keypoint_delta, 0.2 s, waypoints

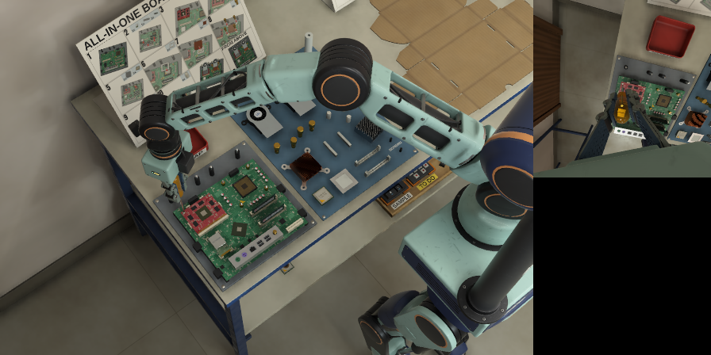R -217 1376 698, -1 100 -1, 41 1 91, 18. Base. Camera 1521, -2 88 47, 100 2 0

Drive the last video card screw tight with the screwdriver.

R500500500513500515488499485 B500500500
